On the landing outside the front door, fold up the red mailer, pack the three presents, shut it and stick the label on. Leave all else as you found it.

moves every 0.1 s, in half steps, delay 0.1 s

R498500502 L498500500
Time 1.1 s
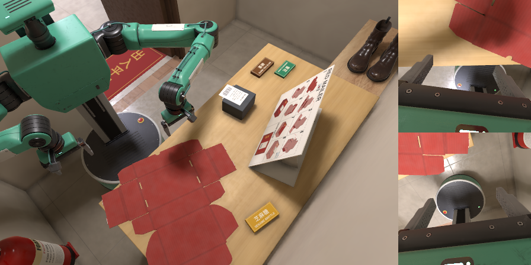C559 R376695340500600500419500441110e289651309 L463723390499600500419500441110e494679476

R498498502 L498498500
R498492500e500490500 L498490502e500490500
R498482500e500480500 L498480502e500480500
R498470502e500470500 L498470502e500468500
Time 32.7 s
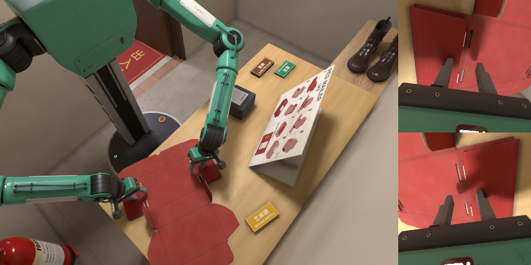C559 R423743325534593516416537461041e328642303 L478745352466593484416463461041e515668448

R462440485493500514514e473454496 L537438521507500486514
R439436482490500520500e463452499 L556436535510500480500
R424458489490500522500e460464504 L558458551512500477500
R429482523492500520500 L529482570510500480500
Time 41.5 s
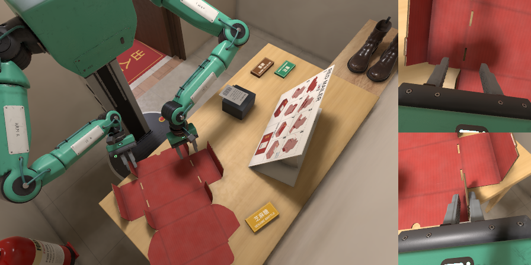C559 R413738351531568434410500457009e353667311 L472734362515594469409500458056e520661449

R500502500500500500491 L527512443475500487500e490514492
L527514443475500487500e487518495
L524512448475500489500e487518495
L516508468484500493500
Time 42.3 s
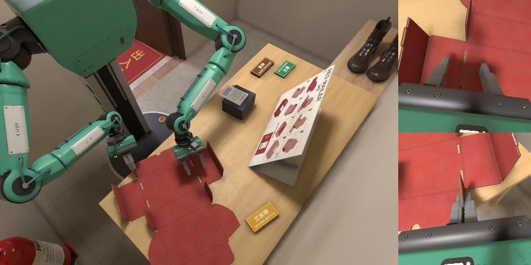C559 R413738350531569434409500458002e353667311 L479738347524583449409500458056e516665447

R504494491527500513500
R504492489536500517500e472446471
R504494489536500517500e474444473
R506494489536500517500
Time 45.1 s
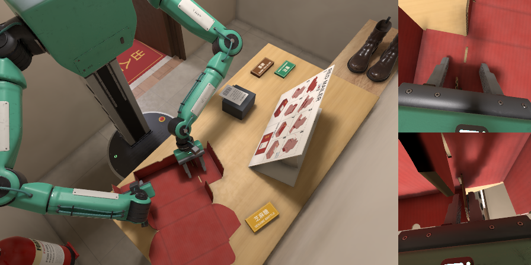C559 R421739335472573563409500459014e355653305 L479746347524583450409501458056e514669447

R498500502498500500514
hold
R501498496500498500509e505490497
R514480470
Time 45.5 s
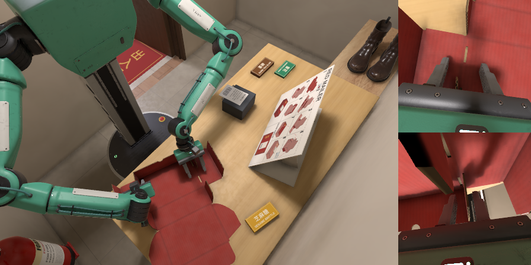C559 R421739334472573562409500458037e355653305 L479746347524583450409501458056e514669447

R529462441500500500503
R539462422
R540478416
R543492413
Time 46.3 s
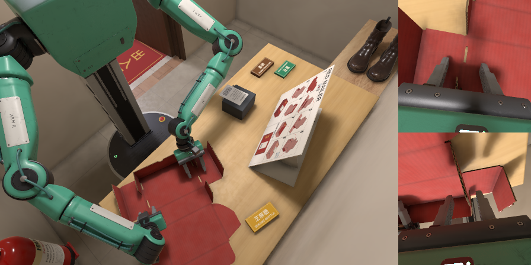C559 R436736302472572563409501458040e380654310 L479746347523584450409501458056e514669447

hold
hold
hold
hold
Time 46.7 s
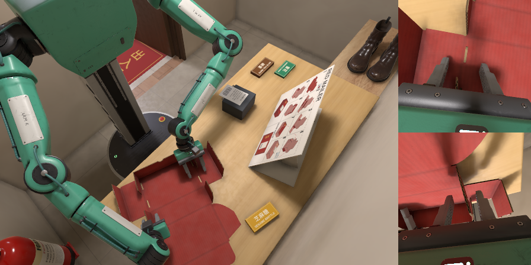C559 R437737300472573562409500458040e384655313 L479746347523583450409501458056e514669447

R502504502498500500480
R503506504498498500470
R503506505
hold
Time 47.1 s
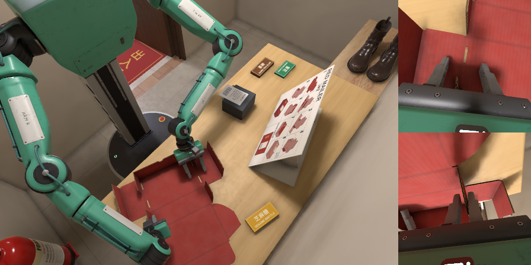C559 R437738300471573562409500457010e384655313 L479746347523584450409501458056e514669447

hold
R498500500500500500490
hold
hold
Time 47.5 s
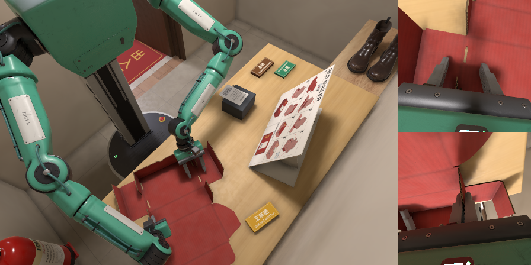C559 R437738301471573562410500457002e385656313 L479746347523584450409501458056e514669447

hold
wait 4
R497498505486500493500 L500508502496500499497
R494494509472500485500
R490492512463500481500
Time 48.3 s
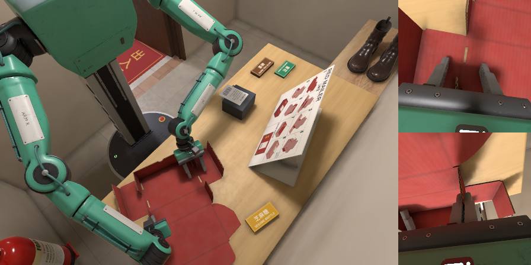C559 R437738301473578557410500457002e376652308 L479746346523583450409500458053e514669447

R491494514464500483500e423456465
R493494514464500483500e435458473 L499508504498498500500
R493496516464500483500e438460478
R491496516463500481500 L500508502
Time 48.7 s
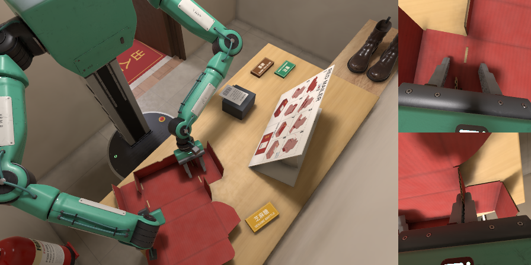C559 R436736303482591538409500458002e365645303 L479746347523583450409500458053e514669447

R492498518465498481500 L500508502498500498497
R492500518466498483500
R492502518466498483500
R492502518464500483500
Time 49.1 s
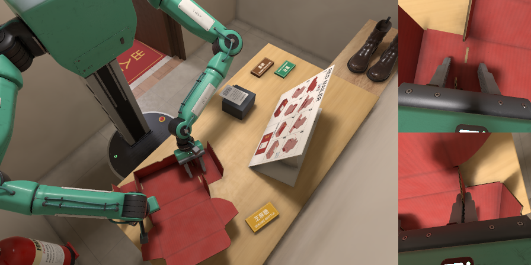C559 R434735306494599513409500458002e354639300 L479746347523583450409500458050e514669447

R492504518466500483500
R493506518466498483500
R493508518466498485500e490502500 L500508502498498498497
R492510518466498485500
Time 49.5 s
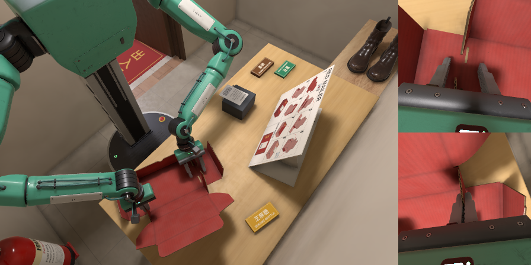C559 R433735309507599487409501458002e348637300 L479746347523583450409500458050e514669447

R492512518466498485500
R492514518466498485500
R493514516466500485500
R493516516466500485500
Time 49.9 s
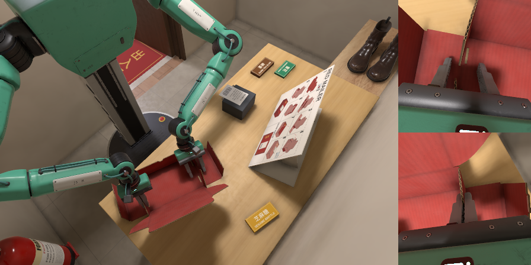C559 R431736313520589459410501457002e346643301 L480746347524583450409500457047e514669447

R493518514467498487500e515538511
R493518514469498486500e515540513 L500508502498500498497
R494518511471500488500e515540513
R496514509482500492500e512528510 L500508502498500500486
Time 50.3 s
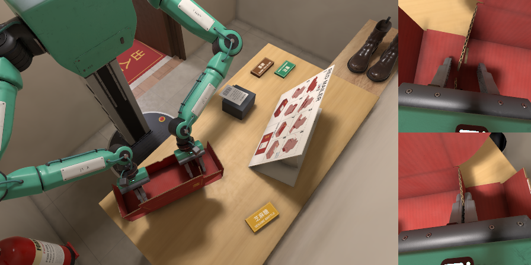C559 R430738315530572438410501457002e349651304 L480746347524583450410501457044e514669447

hold
hold
hold
L499506504498500498485
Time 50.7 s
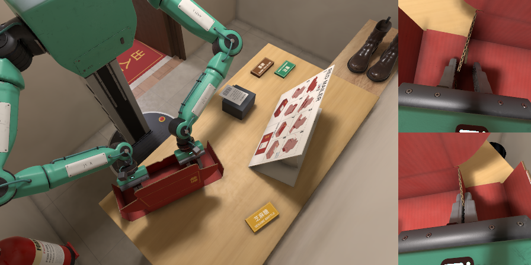C559 R430738316532567434410501457002e349652304 L480746346523584450409500457030e514669447

hold
L501508504496500499485
Le500500500
hold
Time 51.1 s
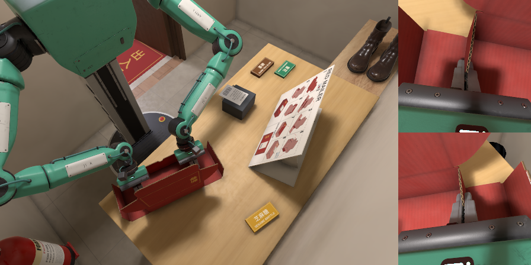C559 R430738316532568434410501457002e350652304 L480745347524583450410500457003e514669447

L498510502
hold
hold
R500502502500500500500
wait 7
R500500502500500500512
hold
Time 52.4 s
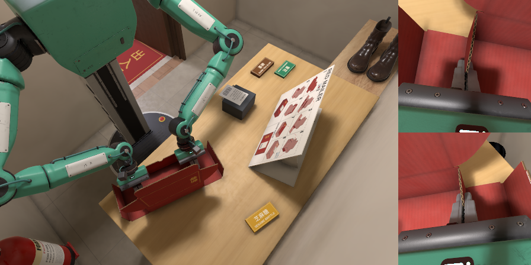C559 R430738316532568434410501457002e349652304 L480745347524583450409500458002e514668447

hold
hold
R498502498500500500514
hold
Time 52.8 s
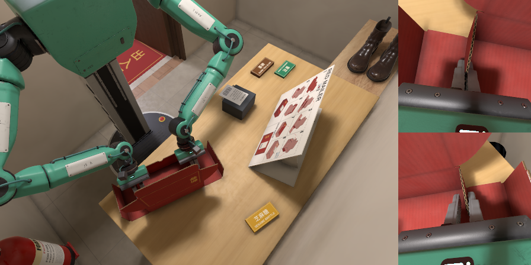C559 R430738316532568434410501457014e349652304 L480745347524583450409500458002e514668447

R498502502502500502506
R492496510514500509500
R485488515528500515507
R482480520534500517500e479456486
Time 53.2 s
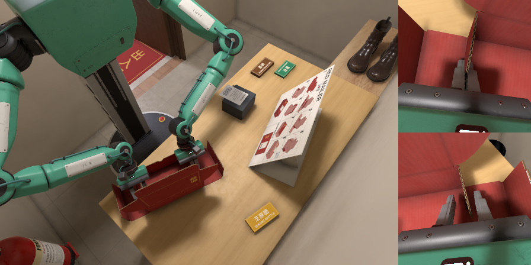C559 R429737317529573439410500457041e347649303 L480745347524583450409500458002e514668447

R484478522534500515509e483456487
R484474522534500515500
R482474520534500515514
R483470516534500515500
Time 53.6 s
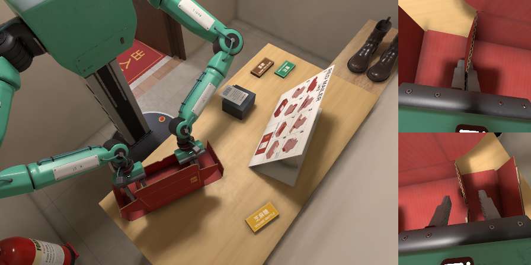C559 R426733321522587456410501457050e344643301 L480745347524583449409500458002e514668447

R482470510534500515519
R482468504535498513500
R479470496535498511522e464458495
R469478490535500511500
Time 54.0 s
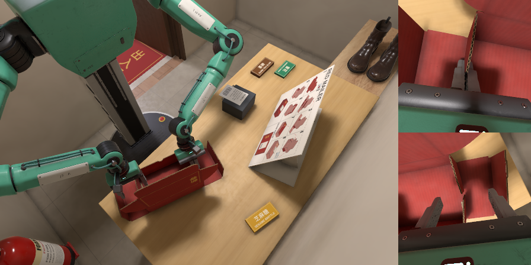C559 R421725323512598482410503457093e336633300 L480745347524583449409500458002e514668447

R462496485533500510506
R471540490524500507500
R487580497513500503500
R501600504e531546504
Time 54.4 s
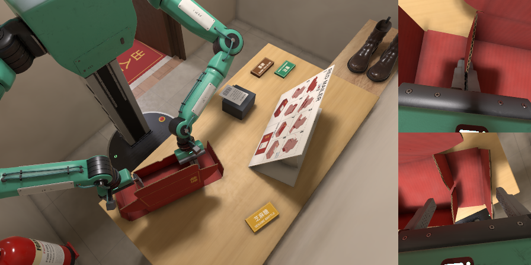C559 R416726320506600500410506457110e331631300 L480745347524583449409500458002e514668447

R505594503e533540503
R505572505e529534504
R505544505e523524503
R509520504
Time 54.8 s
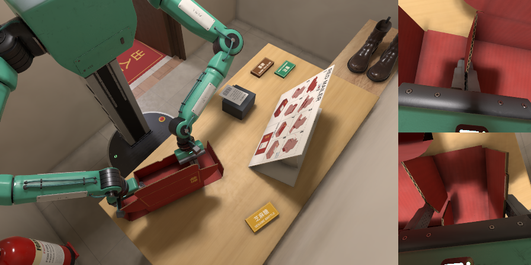C559 R416745321506600503410506457110e337640301 L480745347524583449409500458002e514668447

R512508508
R514504509
R516504509
hold
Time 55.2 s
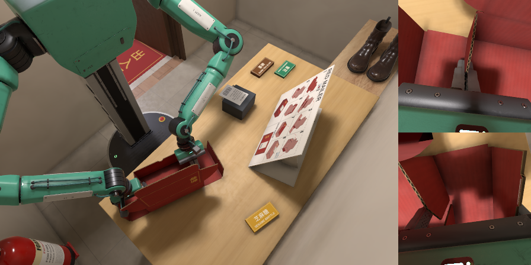C559 R418747322505600502410505457110e340641301 L480745347524583449409500458002e514668447

hold
R507500505
R507494505
R507486505503500495500
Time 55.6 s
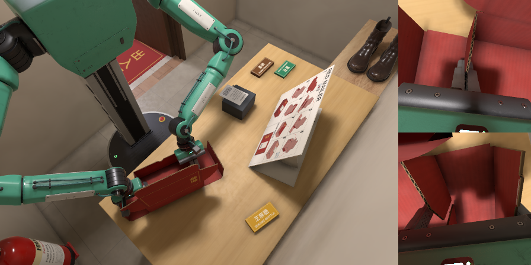C559 R418747322504600502410504458110e341642301 L480745347524583449409500458002e514668447

R509476506506500489500
R512466508508500482500
R514458509511500475500
R519454510513500473500
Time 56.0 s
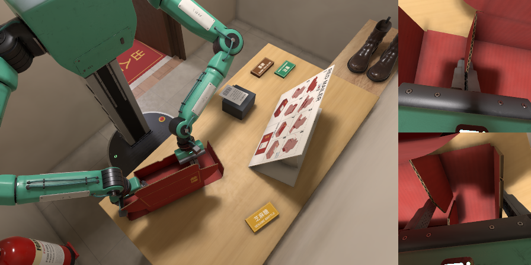C559 R419743322510599505410511458110e336640301 L480745347524583449409500458002e514668447

R521452514516500468500
R526452515515500466500
R528458517517500466500e457488507
R530462518517500466500
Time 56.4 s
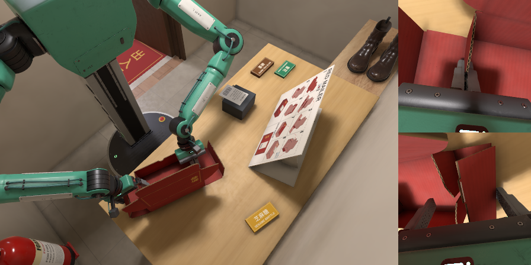C559 R422732324531594515415534460110e324636302 L480745347524583449409500458003e515668448

R527466513517500466500
R523472514514500469479
R520486508508500478500
R516500509504500491474
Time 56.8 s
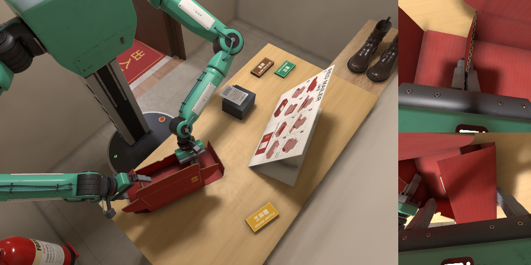C559 R427726326549584523424554464096e319636304 L480745347524583449409500458002e515668448

R514510507
R511514506500500500496
R505518505493500508500
R502518502487500517497
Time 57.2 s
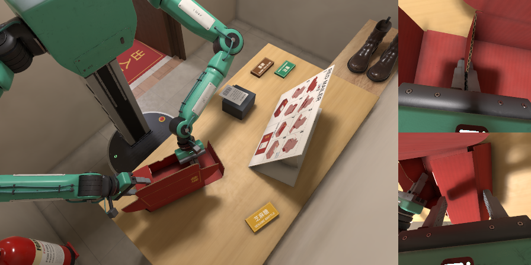C559 R430727327552582525426557465066e320638304 L480745347524583449409500458002e514668448

R502518500482502520500
R502518500482502522497e545500491
R502518498482502522500e547498490
R502516498482500522496
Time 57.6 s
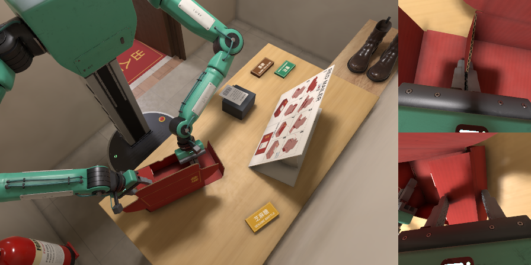C559 R430731327538591514418541460060e330638301 L480745347524583449409500458002e514668447

R501518496479502519500
R499520494477504517497
R498522492477504517500
R500522492479502517496
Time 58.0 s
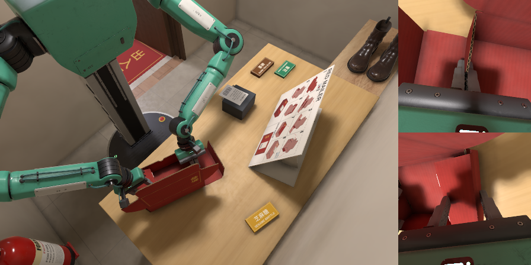C559 R430734326526597499413523457054e338640301 L480745347524583449409500458002e514668447

R500520492479502515500
R500520492476504513492
R496522491475504509500e537512502
R498522490476502501491e525512503
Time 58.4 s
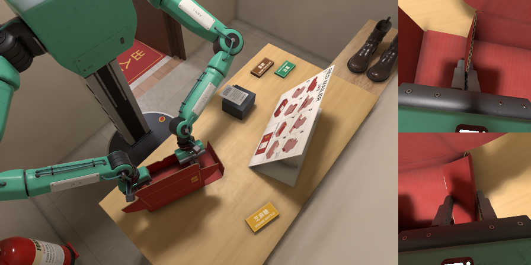C559 R431737324516598486410508456043e345642301 L480745347524583449410500457002e514668447

R496520489475502497500
R496520489474502495490
R492514483474502493484
R492512479475500489490
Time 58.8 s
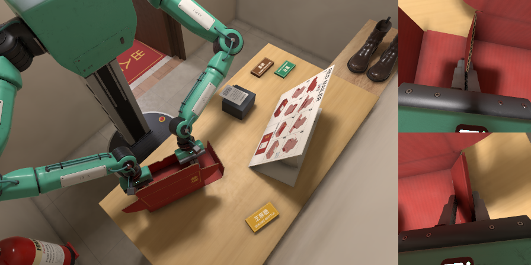C559 R430741322516593468410501457026e349645302 L480745347524583449410500457002e514668447

R492508479477500488490
R492504481480500492491
R493502487487502495500
R494502491494502499495
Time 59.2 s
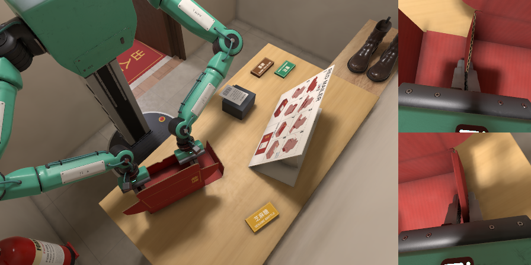C559 R429741320523586455410501456013e347648302 L480745347525583450410501456002e514669447

hold
R496502493
hold
hold
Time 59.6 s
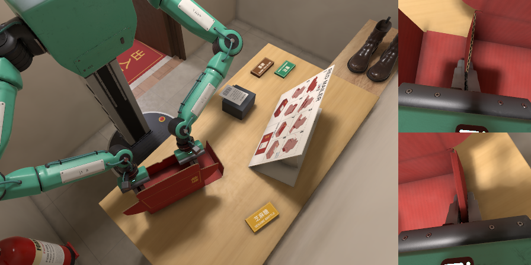C559 R429741319524585454410501456011e346649303 L480745347525583450410501456002e514669447

hold
hold
hold
R497508495
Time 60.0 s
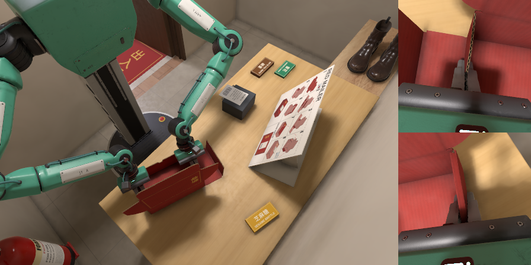C559 R429741319524585454410501456010e346648303 L480745347525583450410500456002e514669447

R499516494e508504500
R499522494e511508502
R499528494e511512504
R497532496e509514504
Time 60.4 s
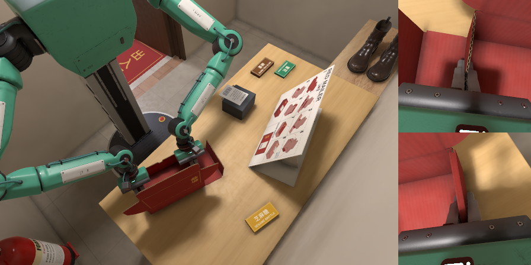C559 R429742319524585453410501456010e347649303 L480745347525583450410501456002e514669447

R497536496
hold
R499530496496502499504
hold
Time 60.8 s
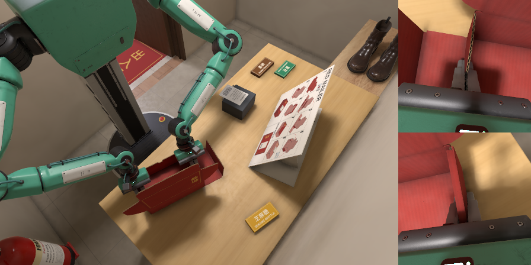C559 R428744319523586455410501457010e348649303 L480745347525583450410501456002e514669446

hold
R499526494
hold
R499524494492502500497
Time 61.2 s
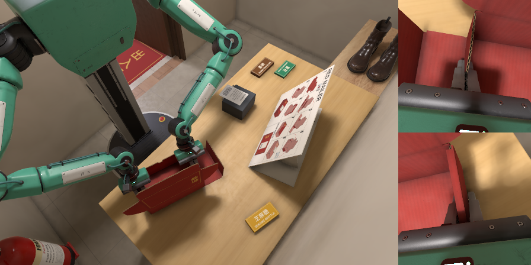C559 R429744319523586456410502457014e347649303 L480745347525583450410501456002e514669447

hold
hold
hold
R501516494492502500496
R501510494
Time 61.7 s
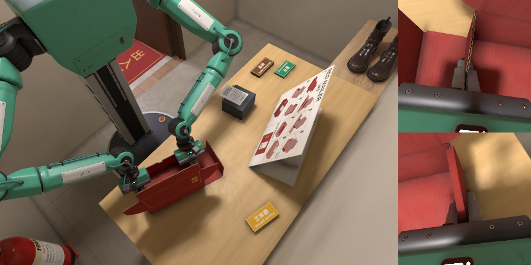C559 R428744319523587456410502457010e348649303 L480745347525583450410501456002e514669447

R501508494
hold
R501508494491502498497
hold
hold
L500502500500500500500
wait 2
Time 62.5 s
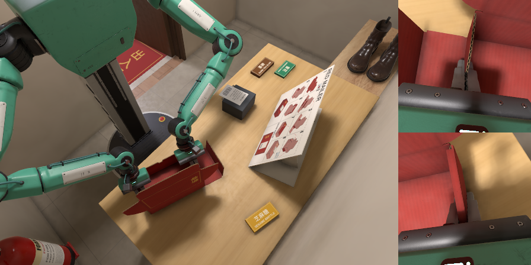C559 R428744319522587455410501456010e347649303 L480745347525583450410501456002e514669447

hold
L498502500500500500511
hold
hold
L500502502
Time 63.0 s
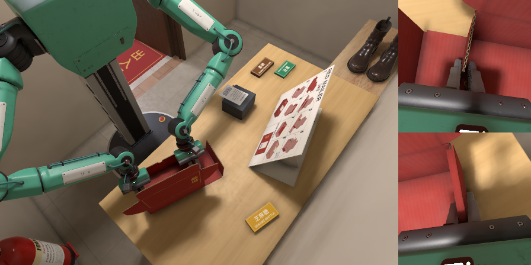C559 R428744319523586455410501457009e347649303 L480745347525583450410501456013e514669446

L500502502500500500515
hold
L500500500500502500514
L500474508509504506500
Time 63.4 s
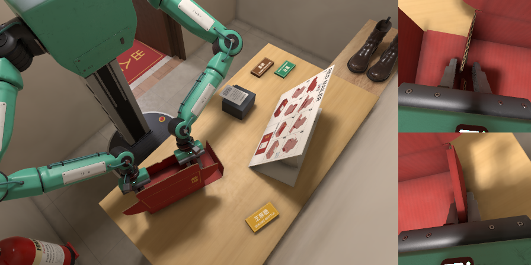C559 R428744319523586455410501456009e347649303 L480745347525583451410501456038e514669447

L500442520523502512517
L503426524532502516500e530434486
L503432524535502519519e525436483
L508442521533502520500e517448484
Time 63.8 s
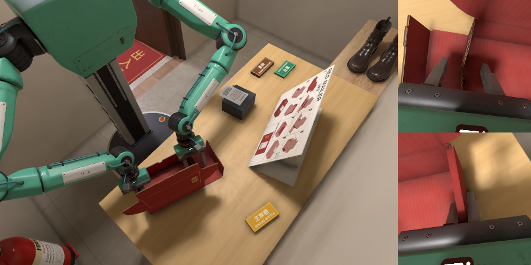C559 R428744319523586455410501456009e347649303 L480736350518590462410500457060e518661445

L512454518533502522523e511458485
L522468518533500522500
L533482520533500522510
L530520518526502519500
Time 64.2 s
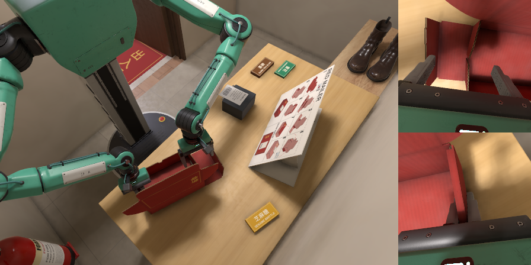C559 R428744319523586455410501456009e347649303 L484725354503599487410497457110e521651443

L519562510517502513500
L505596505
L498602498e472546485
L493586497500498500500e475536487
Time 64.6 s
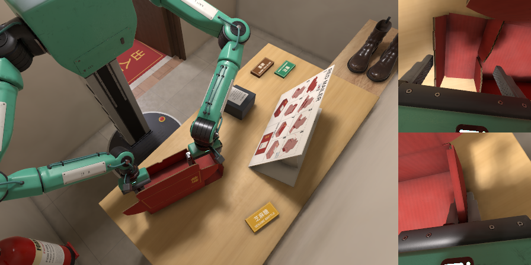C559 R428744319522587455410501456009e347649303 L487738356495600497410494458110e517658441

L493556497
L491528496
L489512496
L484504493
